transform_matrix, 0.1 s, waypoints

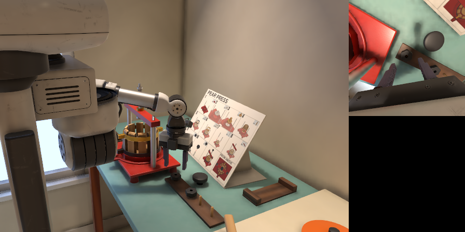R 595 227 839, 0 1 -100, 64 -77 -1, 58. Base. Camera 106 -592 1349, 48 82 -32, 87 -50 2
matrix: 0.770 0.637 0.000 0.595 0.637 -0.770 0.007 0.227 0.004 -0.005 -1.000 0.839; gripper: 0.058
base: 0.000 0.000 0.000

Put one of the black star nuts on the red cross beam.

matrix: 0.777 0.629 0.007 0.594 0.629 -0.777 0.011 0.228 0.012 -0.004 -1.000 0.832
